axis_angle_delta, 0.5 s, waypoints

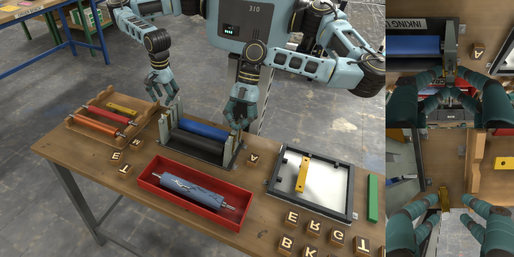R 380 -194 908, 0 0 -100, 2 -100 0, 34, tips 19 -25 131, 19 25 131, -19 25 131, -19 -25 131. L 436 115 940, 41 1 -91, -1 100 1, 15, tips 18 16 130, 19 -16 131, -19 -5 127, -19 6 127. Base. Camera 1025 273 1469, -65 -35 -67, -46 89 -1

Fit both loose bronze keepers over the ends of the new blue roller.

right position: -3.8 0.5 -0.3; rotation: 0.02 0.00 1.00 3.4; thumb: 0.0 0.0 0.0; index: 0.0 0.0 0.0; middle: 0.0 0.0 0.0; ring: 0.0 0.0 0.0
left position: 0.0 0.0 0.0; gripper: 0.1; thumb: 0.0 -1.6 -0.7; index: 0.0 2.6 -1.3; middle: 0.0 1.2 -0.7; ring: 0.0 -1.3 -0.7
base: 0.0 0.0 0.0
